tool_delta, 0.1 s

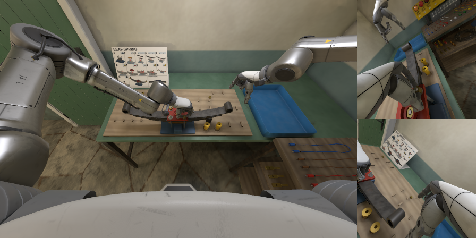R 294 414 441, 0 100 0, -34 0 94, 69, tips 9 -7 133, 16 109 135, 7 47 81, -11 43 71. L 33 544 394, 4 100 1, -96 4 -27, 4, tips 17 -37 122, 18 -66 123, 7 -49 68, -12 -47 60. Base. Head 0 55. Camera 691, 0 82 57, 100 0 0

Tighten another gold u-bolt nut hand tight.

R500500500500500500501t500500500m500500500r500500500 L501500500501500501496t501485494i503515493m500501500r500500500 B500500500
